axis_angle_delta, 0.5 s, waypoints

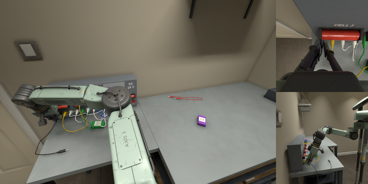R 580 593 55, 39 24 -89, 53 -85 0, 10. Base. Camera 242 24 519, 82 23 -53, 27 -96 0

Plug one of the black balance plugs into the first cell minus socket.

position: 1.2 0.6 0.1; rotation: 0.55 -0.83 0.06 1.5; gripper: 0.0
base: 0.0 0.0 0.0
